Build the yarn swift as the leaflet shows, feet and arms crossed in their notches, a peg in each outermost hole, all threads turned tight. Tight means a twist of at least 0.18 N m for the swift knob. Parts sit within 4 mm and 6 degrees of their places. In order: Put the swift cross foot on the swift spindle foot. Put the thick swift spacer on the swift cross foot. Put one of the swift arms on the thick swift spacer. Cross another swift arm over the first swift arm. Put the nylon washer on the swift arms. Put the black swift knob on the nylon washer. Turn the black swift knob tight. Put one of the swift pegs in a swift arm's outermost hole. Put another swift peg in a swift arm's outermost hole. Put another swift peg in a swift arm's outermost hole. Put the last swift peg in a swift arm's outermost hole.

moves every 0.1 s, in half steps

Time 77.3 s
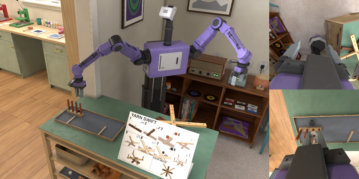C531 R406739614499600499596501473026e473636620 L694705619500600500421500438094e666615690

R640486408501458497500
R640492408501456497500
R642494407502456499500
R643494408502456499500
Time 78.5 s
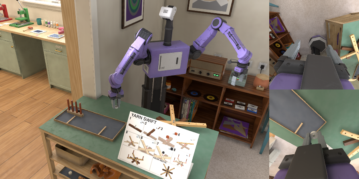C531 R474736578499600500591501542026e519622617 L694705619500600500421500438094e666615690

R665504461501456497500
R667504467499456498500
R668506473499454498500
R670508479499454498500
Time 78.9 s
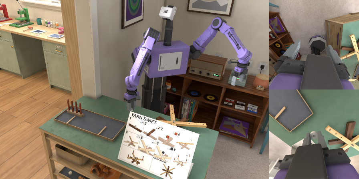C531 R503737572499600499576501565026e532622622 L694705619500600500421500438094e666616690

R671510488501456497500e553500528
R670512495502456499500e535498525
R670512498502456499500e514494517
R669510501501456497500e508498509
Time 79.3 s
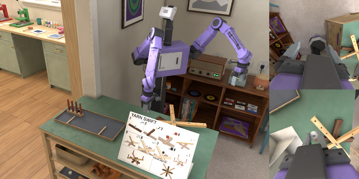C531 R527738571499600500561501580026e540622626 L695705619500600500421500438094e666616690

R669510501501456497500e508504502
R672510502501456497500e514510496
R672512502499456498500e519520488
R668514502499458498500e526526481
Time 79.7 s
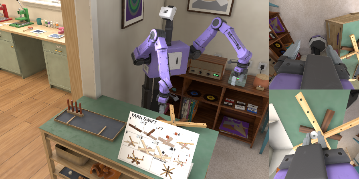C531 R557740571499600500537500593026e542623626 L694705619500600500421500438094e666616690

R648528501499464498500e528536473
R618546503501470497500
R577562501
R540566500499490498500
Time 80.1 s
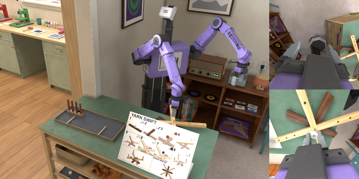C531 R575748572500600500522500598026e547630622 L695705619500600500421500438094e666616690

R514556500499496498500
R504542500
R500526500
R500514500
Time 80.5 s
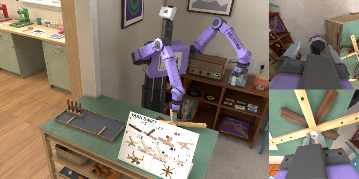C531 R576754571500600500521500598026e550635619 L694705619500600500421500438094e666616690

hold
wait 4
R500502500
hold
R503506501
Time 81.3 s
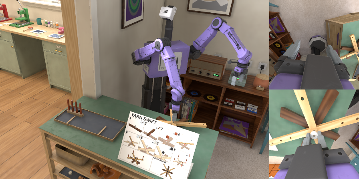C531 R576755571500600500521500598026e550635618 L694705619500600500421500438094e666616690

R502508499
R503510501
R502508499e496506490
R500508500e491504489
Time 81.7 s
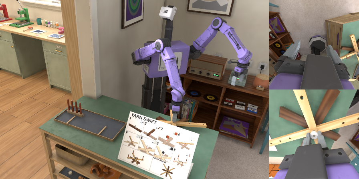C531 R577756571500600500521500598026e551636618 L694705619500600500421500438094e666616690

R494504499e485502488
R494504502e487500491
R498502504
R502504506
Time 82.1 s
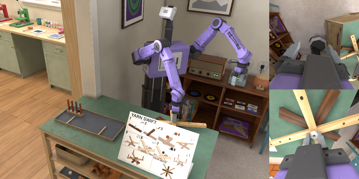C531 R576757571500600500521500598025e548636616 L694705619500600500421500438094e666616690

R501508502
R500510500
R501512497
R501512497
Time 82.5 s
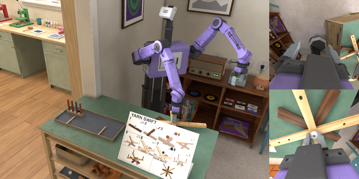C531 R576758572500600500521500598025e549637616 L694705619500600500421500438094e666616690

R500514500
R502512499
R501512497
R501510497
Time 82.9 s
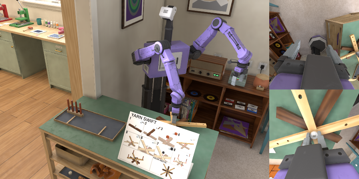C531 R576760571500600500521500598025e550639615 L694705619500600500421500438094e666616690

R497508502
R496504505
R500504504
R504502500
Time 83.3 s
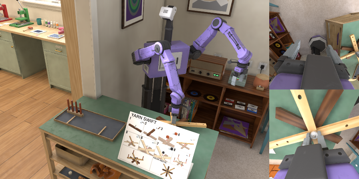C531 R576761572500600500521500598025e550639615 L695705619500600500421500438094e666616690

R503500498
R498500497
R495502496
R497502499
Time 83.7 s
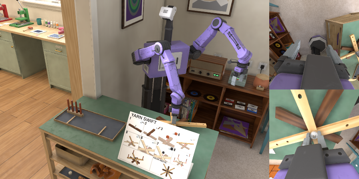C531 R576762571500600500521500598025e550639614 L694705619500600500421500438094e666616690

hold
R501504502
hold
hold
hold
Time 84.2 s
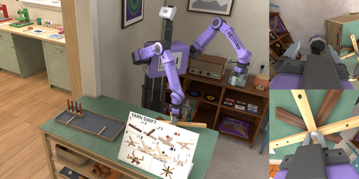C531 R576762571500600500521500598025e550639614 L694705619500600500421500438094e666616690

R500500500
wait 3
R500500500500500500523
hold
hold
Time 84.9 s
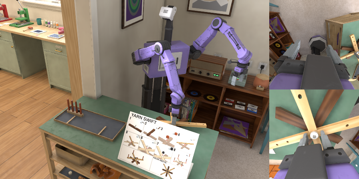C531 R576762571500600500521500598045e550639614 L694705619500600500421500438094e666616690

hold
hold
R498482501
R496456500
R467432500500508500500
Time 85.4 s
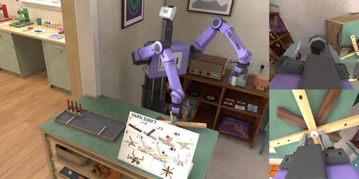C531 R576758571500600500521500598048e549638615 L695705619500600500421500438094e666616690

R428420499500520500500
R385432498500532500500
R355452496500540500500
R339470496502544499500
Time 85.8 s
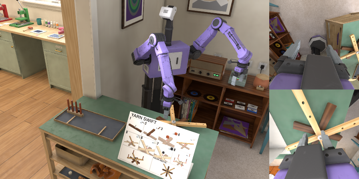C531 R562748571500600499534501594048e541628619 L695705619500600500421500438094e666616690

R333480495503546501500e416466499
R331484496501546502500e415472497
R331484496501546502500e419478500
R331484499501546502500e421482503
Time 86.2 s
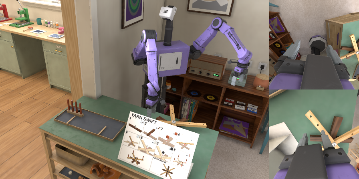C531 R532745570501600500559500581048e527622619 L694705619500600500421500438094e666616690

R332484501500546500500e424484504
R331486506501548502500e425488505
R331486511499548503500
R330488521501548502500
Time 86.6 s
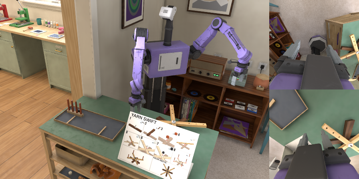C531 R508742570501600500576499565048e514620620 L694705619500600500421500438094e666616690

R333488528501548502500
R333490536501548502500
R334492542499548503500
R337494550499548503500e428502517
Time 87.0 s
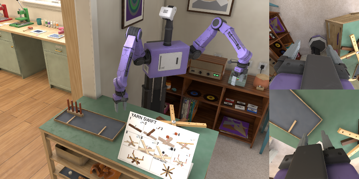C531 R482741575501600500590499543048e502619622 L694705619500600500421500438094e666616690

R340496557499548503500
R342496565501548502500
R344498571501548502500e442512513
R348498578501548502500e447516510
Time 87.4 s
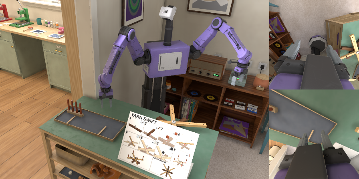C531 R457740584501600500598499517048e491620625 L694705619500600500421500438094e666615690

R350500584501548502500e455520500
R352500588501548502500e452524500
R353500589501548502500e451532494
R356500590501546502500e446536497
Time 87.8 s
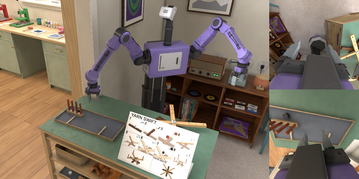C531 R433740598501600500600499490048e482624626 L694705619500600500421500438094e666616690

R357502592501546502500e442544492
R360516589501544502500e434556493
R366536583501542502500
R393566566501534502500
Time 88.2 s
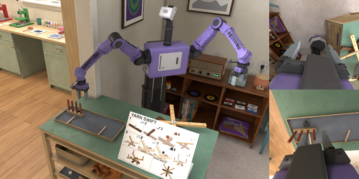C531 R408743613501600500593499463048e472632625 L695705619500600500421500438094e666616690

R425592546499524503500
R461598525
R483590511
R497568502
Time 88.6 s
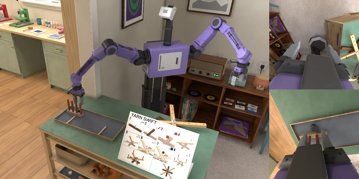C531 R400758618501600500590499456048e461644625 L694705619500600500421500438094e666616690

R500548500
R502530499
R500518500
hold
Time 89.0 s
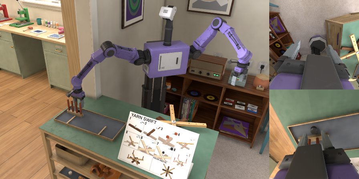C531 R400763618500600500590500456048e459648625 L694705619500600500421500438094e666616690

hold
hold
R500518500
R500536500503500501500
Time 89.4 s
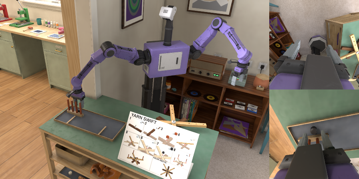C531 R400764618500600500590500456048e458649625 L694705619500600500421500438094e666616690

R498550501
R497550499
R497540499
R500530500
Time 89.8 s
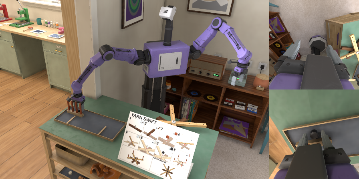C531 R400773618500600501590500456048e456654625 L694705619500600500421500438094e666616690

hold
hold
hold
hold
R500500500500500500469
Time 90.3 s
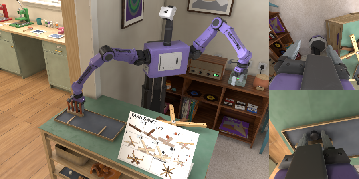C531 R400774618500600501590501456048e455656625 L694705619500600500421500438094e666616690

hold
hold
hold
R501486502
R500462500
